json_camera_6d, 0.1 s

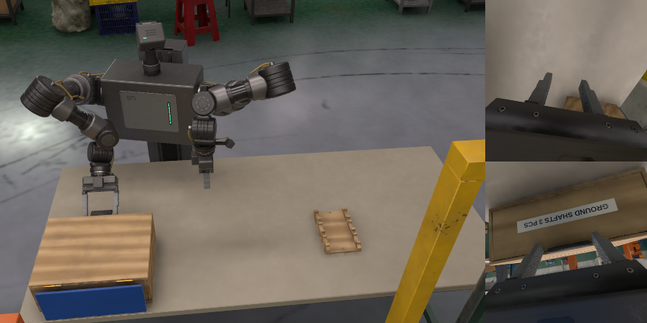R -480 171 1576, 7 98 -20, 99 -5 9, 88. L -122 61 1572, -1 78 63, 11 62 -78, 49. Base. Camera 1259, 1 -78 -63
{"right": {"position": [-0.480, 0.171, 1.576], "rotation": [-0.077, 0.206, 0.975, 0.994, -0.054, 0.090], "gripper": 0.088}, "left": {"position": [-0.122, 0.061, 1.572], "rotation": [0.994, -0.057, 0.091, 0.107, 0.623, -0.775], "gripper": 0.049}, "base": [0.000, 0.000, 0.000]}

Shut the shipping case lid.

{"right": {"position": [-0.479, 0.167, 1.577], "rotation": [-0.078, 0.207, 0.975, 0.994, -0.054, 0.090], "gripper": 0.088}, "left": {"position": [-0.122, 0.060, 1.572], "rotation": [0.994, -0.057, 0.091, 0.107, 0.623, -0.775], "gripper": 0.049}, "base": [0.000, 0.000, 0.001]}
